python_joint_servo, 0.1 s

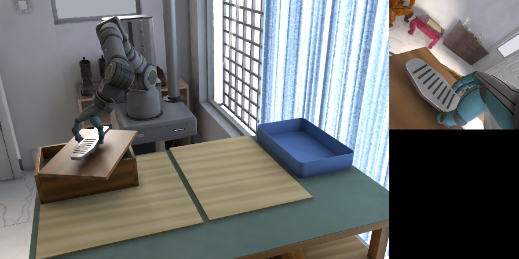R joints 45 35 41 80 -57 90 119, 468 -229 181, 0 0 -100, -44 -90 0, 47, tips 13 8 105, 18 68 105, 4 68 105. Torso joints 509. Base. Camera 1516 -239 659, -87 27 -41, 31 95 -3
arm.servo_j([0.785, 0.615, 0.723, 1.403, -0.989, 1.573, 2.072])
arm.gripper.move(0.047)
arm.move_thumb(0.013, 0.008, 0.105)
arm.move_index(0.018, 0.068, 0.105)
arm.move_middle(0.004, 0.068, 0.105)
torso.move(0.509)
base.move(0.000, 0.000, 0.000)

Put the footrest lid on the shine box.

arm.servo_j([0.769, 0.646, 0.687, 1.332, -0.923, 1.695, 2.218])
arm.gripper.move(0.032)
arm.move_thumb(0.013, 0.033, 0.100)
arm.move_index(0.018, 0.053, 0.103)
arm.move_middle(0.004, 0.059, 0.103)
